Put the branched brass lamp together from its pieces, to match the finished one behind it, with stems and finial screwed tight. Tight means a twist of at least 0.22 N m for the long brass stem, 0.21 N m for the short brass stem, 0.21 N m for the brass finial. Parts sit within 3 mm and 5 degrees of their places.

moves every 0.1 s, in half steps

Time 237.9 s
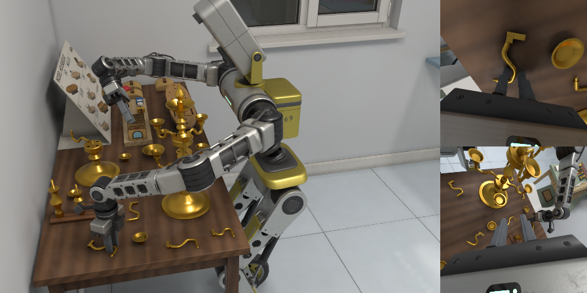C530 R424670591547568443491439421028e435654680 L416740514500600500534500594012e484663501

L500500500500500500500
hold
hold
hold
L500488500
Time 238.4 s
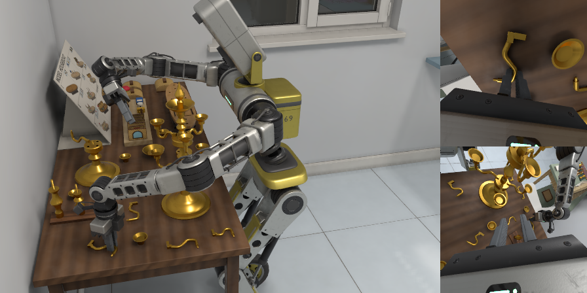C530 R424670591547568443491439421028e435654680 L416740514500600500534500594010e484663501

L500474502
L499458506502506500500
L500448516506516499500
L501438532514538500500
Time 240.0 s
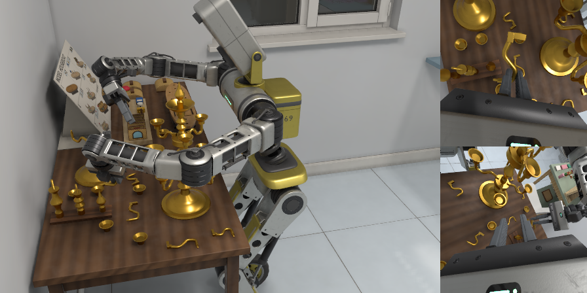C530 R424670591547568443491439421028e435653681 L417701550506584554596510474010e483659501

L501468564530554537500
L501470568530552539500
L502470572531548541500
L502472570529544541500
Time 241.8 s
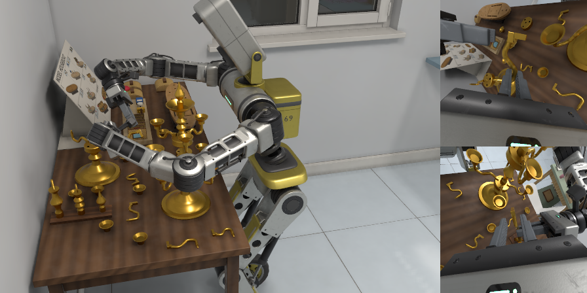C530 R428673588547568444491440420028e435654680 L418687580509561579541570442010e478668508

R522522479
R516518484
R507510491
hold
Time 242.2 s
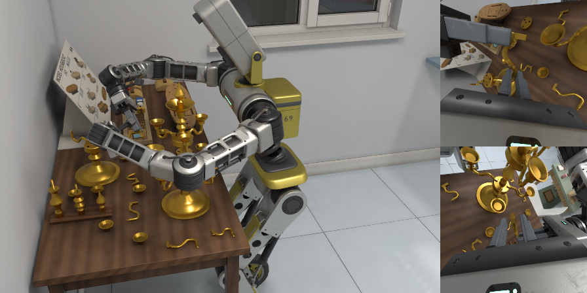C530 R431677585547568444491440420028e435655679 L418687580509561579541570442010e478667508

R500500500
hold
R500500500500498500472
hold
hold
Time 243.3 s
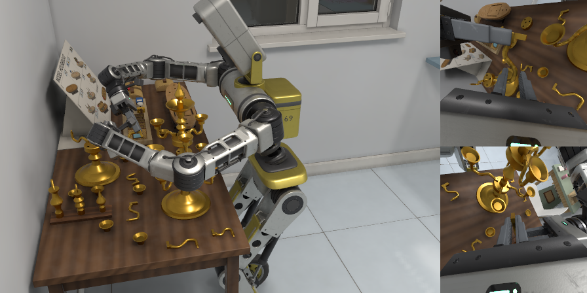C530 R431677585548568444492440420009e435655679 L418687580509561579541570442024e478667507

hold
R495500511506506497500 L499492492
R483504526513512494500 L497480474
R468510538525524491500 L496474466
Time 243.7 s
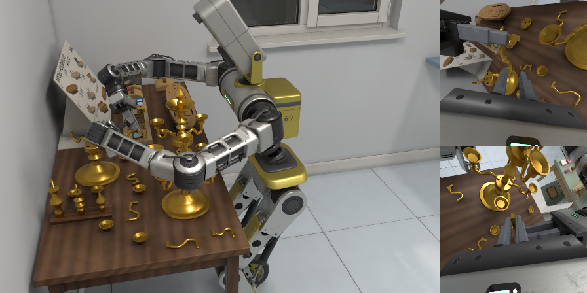C530 R429677588546570446485446417009e435654680 L418684576508561579541570442024e479666507

R454514543537538486500 L497476468
R448516544544548483500 L497480474
R450518542547554485500 L498482478
R452518537545556487500 L498484482
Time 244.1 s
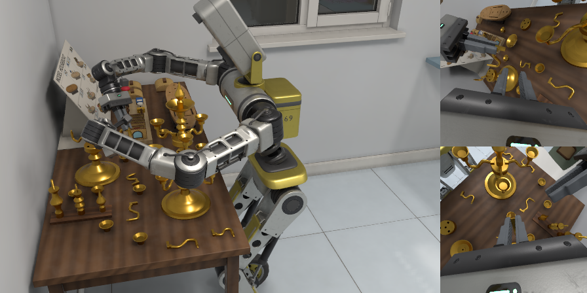C530 R418681597537582456449478417009e436649682 L417680571509561579541570442024e479663506

R454516535541556487500 L498486482
R456516535539558490500 L498490486
R455516533539560492500e503468492 L499496492
R455516533538562494500
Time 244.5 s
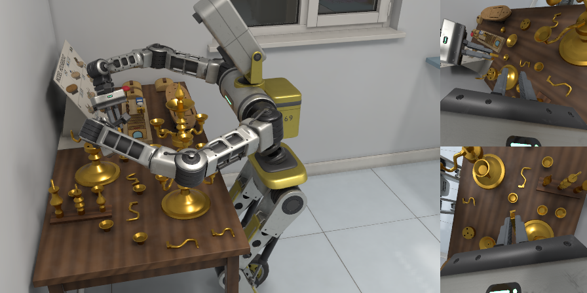C530 R409684604528590466420502439009e437643680 L417678569509561579541570442024e479662505

R455516533536562496500
R454516535534564498500
R454514535532564502500 L500500500
R454516535528566503500
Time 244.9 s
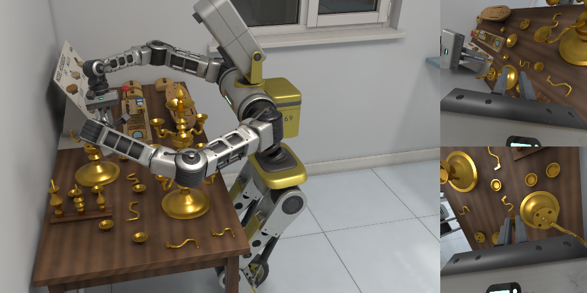C530 R398688612515597481401513491009e437639678 L417678569509561579541570442024e479662505

R452516535527566505500
R452520537525564507500
R454522535523562510500
R461524530517554510500
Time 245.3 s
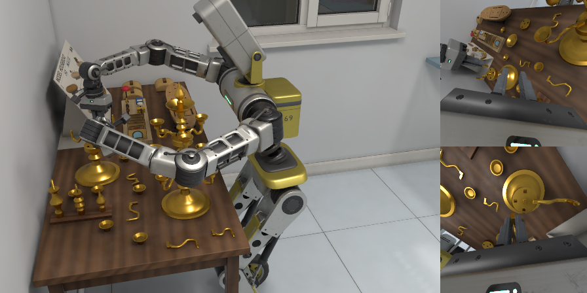C530 R388693620504600494408506539009e437637675 L417678569509561579541570442024e479662505

R470526523513542509500
R482524516509528505500e499498492
R491520507504514504500
R496512500
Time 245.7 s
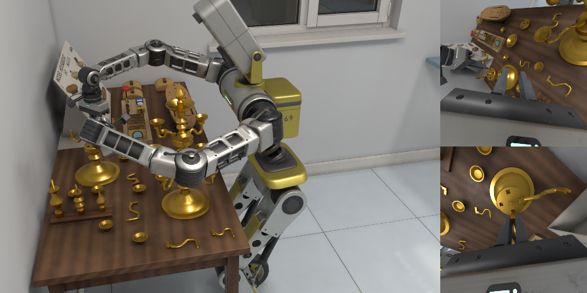C530 R385698623499600499416500555009e436637674 L417678569509561579541570442024e479662505

hold
hold
hold
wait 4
R498504498502500498500
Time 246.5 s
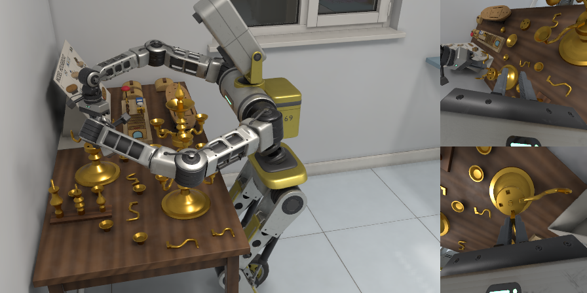C530 R384698623499600499416500555009e436638674 L417678569509561579541570442024e479662505

R496508496
R498510496
R500510500
R500512500
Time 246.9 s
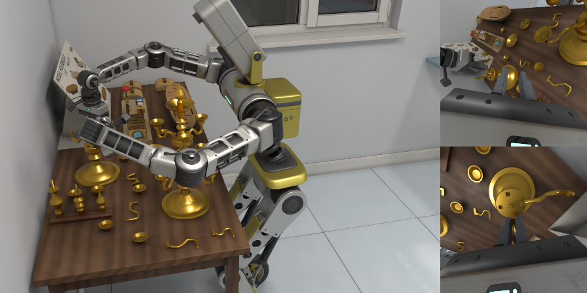C530 R384700622500600499416500555009e436639672 L417678569509561579541570442024e479662505

R500514500
hold
hold
hold
R500512500
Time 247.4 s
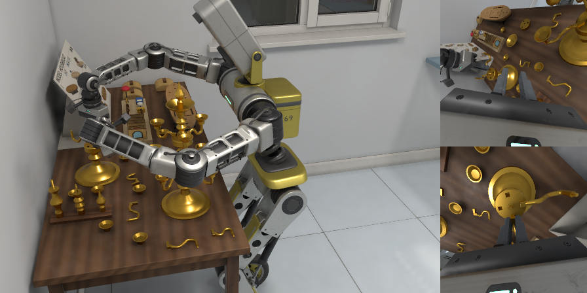C530 R384702622500600499416500555009e436640672 L417678569509561579541570442024e479662505

R500524500
R500522500
hold
hold
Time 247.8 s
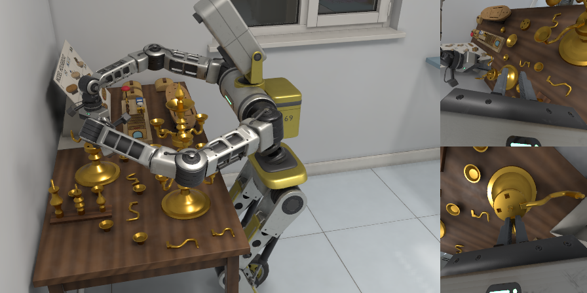C530 R384705622500600499416500555009e435641673 L417678569509561579541570442024e479662505

hold
R500504500502498500519 L500500500500500500509
hold
hold
hold
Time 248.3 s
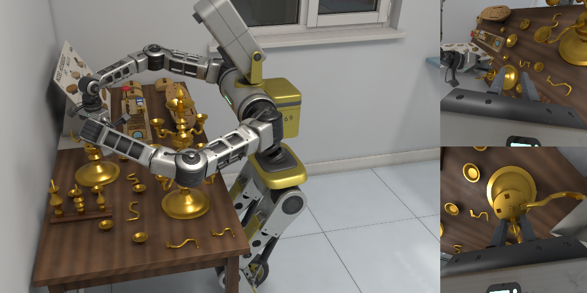C530 R384706622500600500416500554028e435641672 L417678569509561579541570442033e479662505

R500492500 L502512496500496496500
R500480500 L505532489497488488500
R502464496498504498500 L510556479494478481500
R507454491498508496500 L511574471493468473500
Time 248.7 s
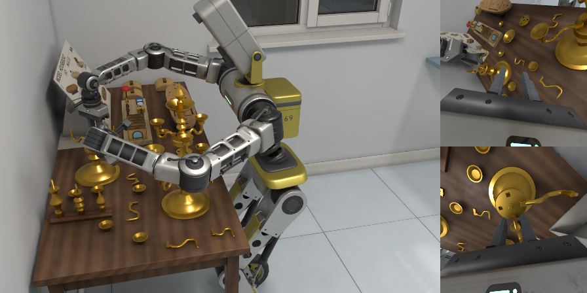C530 R384700622500600499417501556028e436640672 L419687566506562578555563445033e482665503

R518450478495524494500 L509582455494458466500
R528452461493548487500 L507574439494452462500
R535458450492564481500 L510566428492450461500
R539468447492568479500 L516562428491450459500
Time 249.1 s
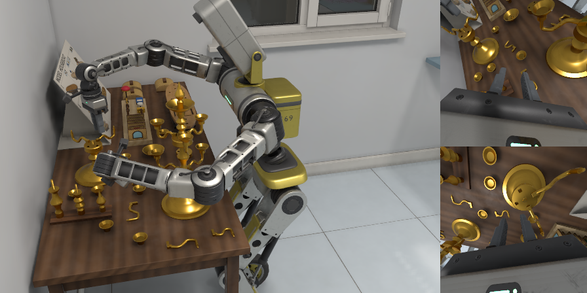C530 R390691613509599492443512581028e436636669 L421702552497566575585541468033e491669495

R539476449493568477500 L525566439493450458500
R537480450495568476500 L536576458494450460500e553502468
R535482450499568474500 L538582476492452465500
R535482452501568472500e502490480 L533578490493454469500
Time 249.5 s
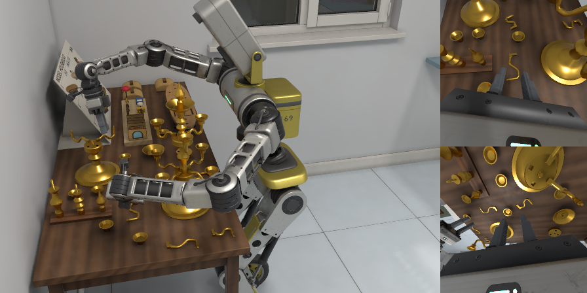C530 R399686602521596482492520598028e436635665 L428719544489572569599514501033e502670489

R535482454503568470500 L524570499495462474500
R533482454502566468500 L515560506498472482500
R533484454504564467500 L507544507499482488500
R533484454508562465500 L503526506499490492500
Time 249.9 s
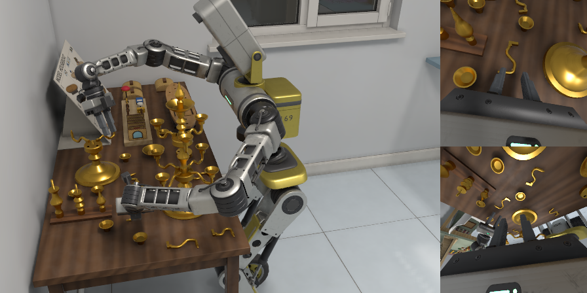C530 R405683594531591473538514592028e436634662 L431730545486574566598502519033e506673488

R535482454510562463500 L500512504500494496500
R533482454512560460500
R533482452514558460500
R535480452516558458500
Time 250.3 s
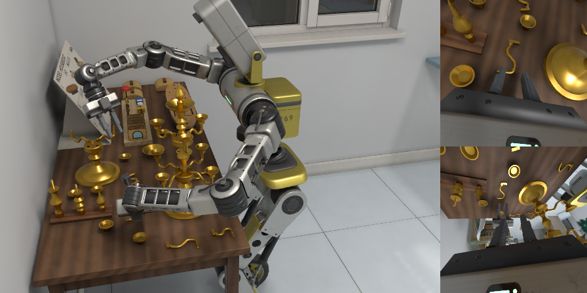C530 R413678582543582464577487562028e437634657 L431731546485574565598500522033e505673488

R537480450516556458500
R539480449517554456500
R540484447519552456500
R539488447520548458500
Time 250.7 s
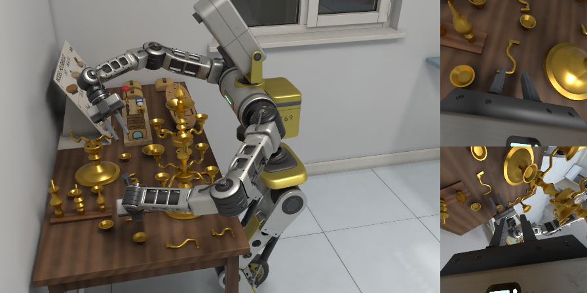C530 R422675571552573455585454524028e437634653 L431731546485574565598500522033e505673488

R535496454516536464500
R530506464511524475500e502498484
R520508478507512487500
R509504491502504496500
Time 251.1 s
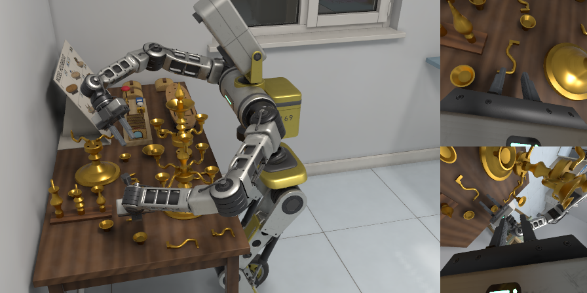C530 R427675564556568452579439507028e438633650 L431731546485574565598500522033e505673488

hold
hold
R500498500500500500500
hold
hold
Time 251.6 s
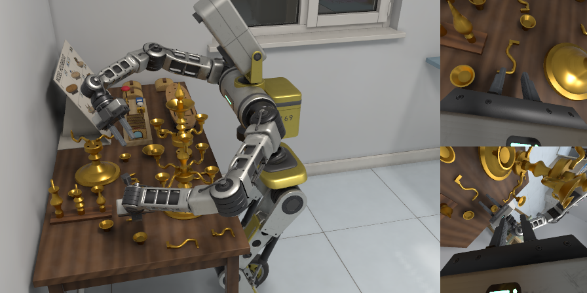C530 R427675564556567452579439507028e438633650 L431731546485574565598500522033e505673488

L498506514500500500488
L495514527
L494524535
L494528535
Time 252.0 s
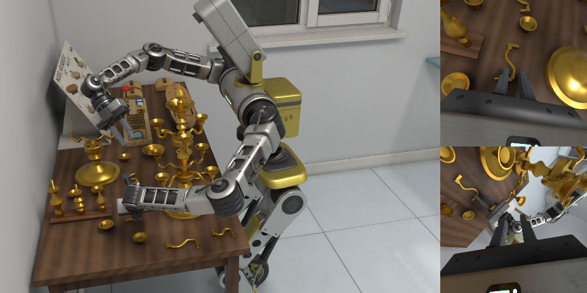C530 R427675564556567452579439507028e438633650 L430735552486574565598500522021e503675490

L495528525
L497522512
L501512506
L500504502
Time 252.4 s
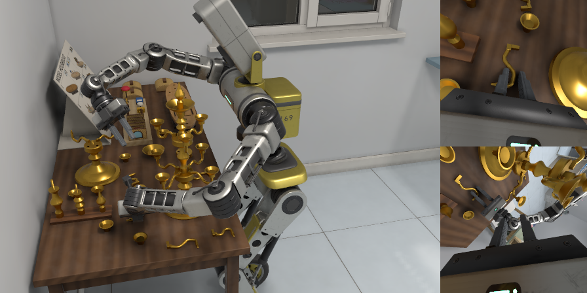C530 R427675564556567452579439507028e438633650 L429739554486574565598500522021e501677492

hold
hold
L500500498500500500479
hold
hold
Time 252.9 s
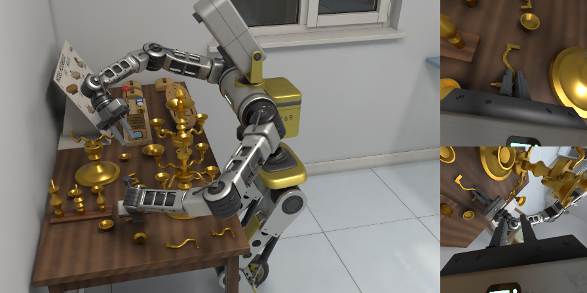C530 R427675564556567452579439507028e438633650 L429739554485574565598500522008e501677492

L500500500
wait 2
L500488496
L501476490
L502464480
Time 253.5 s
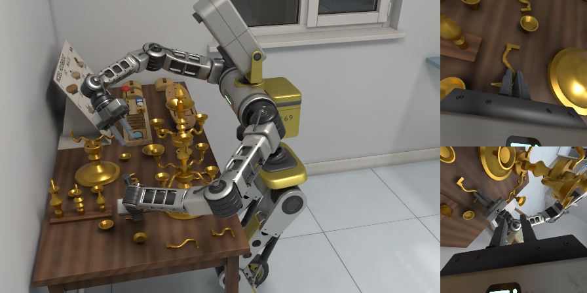C530 R427675564556567452579439507028e438633650 L429736553485575565598500522008e502676491

L504458467500504502500
L500448446496512519500
L497438434490522535500
R500500500 L494426446485530546500
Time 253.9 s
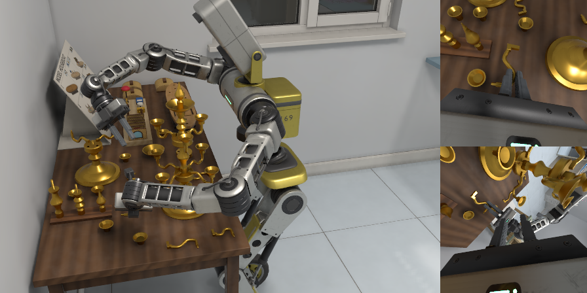C530 R427675564556567452579439507028e438633650 L429723541480575563598518510008e508672487

L491414471483534550500
L491410491479536551500
L494408505475538551500
L500406516473538547500
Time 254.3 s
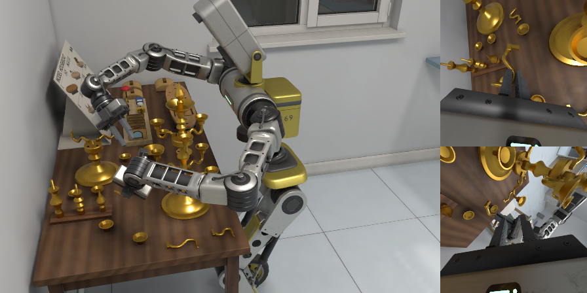C530 R427675564556567452579439507028e438633650 L428704540468575558583552478008e513666484

L504406522473538543500e507462493
L513412525474534537500e506466495
R500500500 L519422526475528531500e504474498
L518436520482520522500e504478498
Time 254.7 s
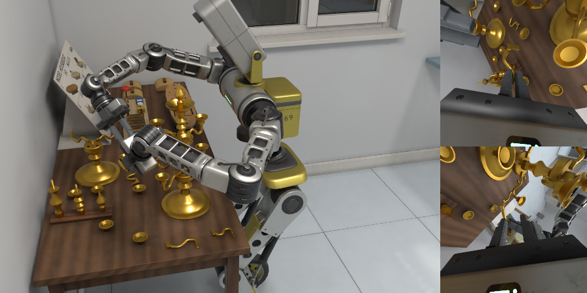C530 R427675564556567452579439507028e438633650 L430688544461576552561563452008e514659483

L514450515491512513500
L507466507
L504478504500502502500
L502490502
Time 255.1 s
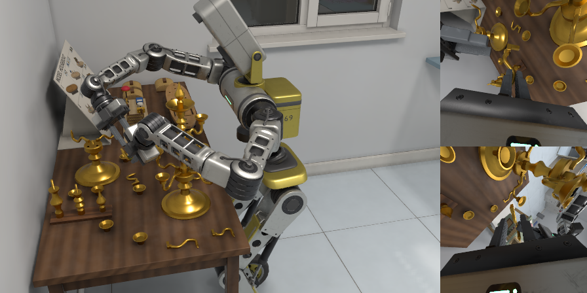C530 R427675564556567452579439507028e438634650 L432679546459576551554565446008e514656483

L500496500500500500500
hold
L500500500
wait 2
R508510497500502502500
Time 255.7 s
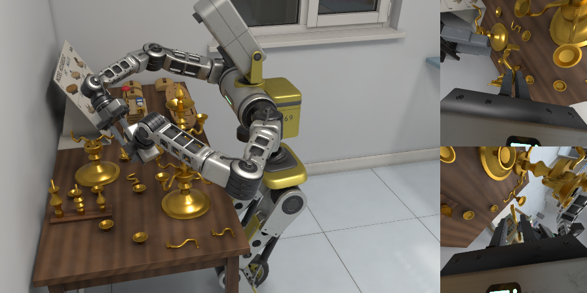C530 R427675564556567452579439507028e438633650 L432679546460576551554565446008e514656483

R515520494
R521528492500502504500
R523532487
R521526488
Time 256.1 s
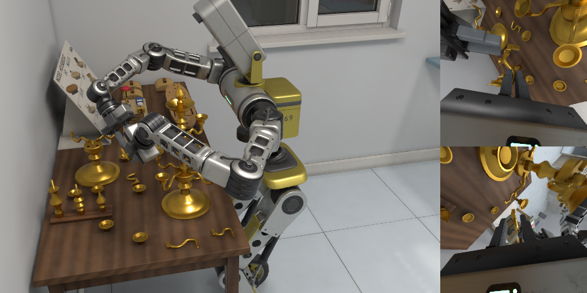C530 R431681562554569451581441506028e437634651 L432679546460576551554565446008e514656483

R515520488
R509510493
hold
hold
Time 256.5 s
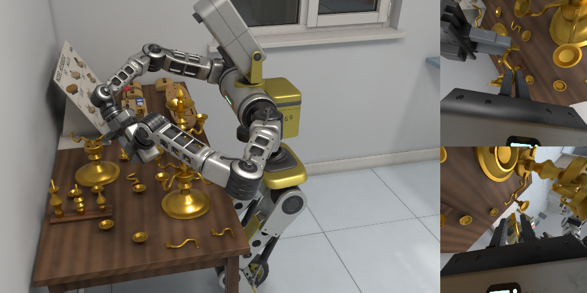C530 R433683561554569451581441506028e437634651 L432679546460576551554565446008e514656483

hold
R500500500500500500472
hold
hold
